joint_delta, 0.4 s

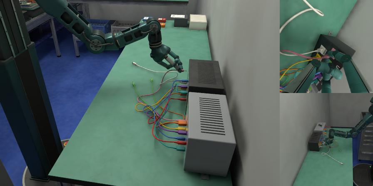R joints -17 33 78 -4 -101 22, 661 127 952, 76 -7 -65, 64 -7 76, 20, tips 0 29 106, 12 7 155, -10 6 154. Torso joints 730. Base. Camera 660 -893 1488, -15 82 -56, 98 18 -1

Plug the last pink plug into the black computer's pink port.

R504518469503510498485t500500500i484490491m515492492 B500500500
